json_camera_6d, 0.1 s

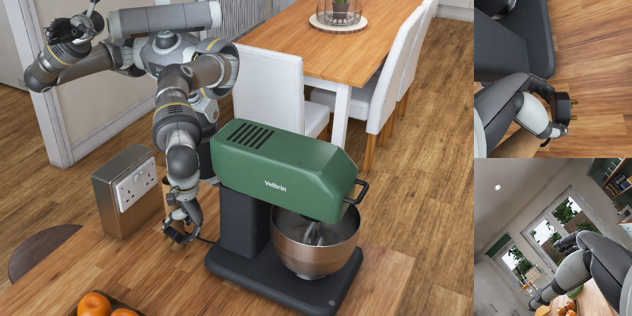R -405 -310 1219, 50 44 -74, -84 6 -53, 81, tips 13 -10 103, 18 89 104, 3 90 105, -11 90 102, -24 88 86. L -146 180 1182, -60 66 45, -80 -48 -35, 41, tips 9 -11 104, 20 -64 106, 5 -65 106, -9 -36 47, -18 -35 43. Camera 929, -2 -82 -57
{"right": {"position": [-0.405, -0.310, 1.219], "rotation": [0.189, -0.895, -0.404, -0.845, 0.061, -0.531], "gripper": 0.081, "thumb": [0.013, -0.010, 0.103], "index": [0.018, 0.089, 0.104], "middle": [0.003, 0.090, 0.105], "ring": [-0.011, 0.090, 0.102], "little": [-0.024, 0.088, 0.086]}, "left": {"position": [-0.146, 0.180, 1.182], "rotation": [0.019, 0.570, -0.821, -0.801, -0.483, -0.354], "gripper": 0.041, "thumb": [0.009, -0.011, 0.104], "index": [0.020, -0.064, 0.106], "middle": [0.005, -0.065, 0.106], "ring": [-0.009, -0.036, 0.047], "little": [-0.018, -0.035, 0.043]}}

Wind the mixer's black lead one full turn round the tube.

{"right": {"position": [-0.405, -0.310, 1.219], "rotation": [0.189, -0.895, -0.404, -0.845, 0.062, -0.531], "gripper": 0.081, "thumb": [0.013, -0.010, 0.103], "index": [0.018, 0.089, 0.104], "middle": [0.003, 0.090, 0.105], "ring": [-0.011, 0.090, 0.102], "little": [-0.024, 0.088, 0.086]}, "left": {"position": [-0.137, 0.185, 1.188], "rotation": [0.177, 0.530, -0.830, -0.777, -0.442, -0.448], "gripper": 0.026, "thumb": [0.011, -0.036, 0.099], "index": [0.019, -0.053, 0.103], "middle": [0.005, -0.052, 0.102], "ring": [-0.009, -0.036, 0.047], "little": [-0.018, -0.034, 0.043]}}
